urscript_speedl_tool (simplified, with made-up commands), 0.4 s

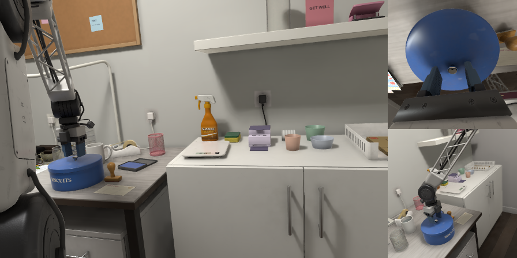R -491 256 1037, 0 100 0, 96 0 -26, 50. Camera 375, -2 19 98, 100 8 0

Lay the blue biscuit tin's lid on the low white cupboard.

speedl(in_tool([-0.001, -0.001, 0.032, 0.00, 0.00, 0.00]), a=5)
rq_move(119)
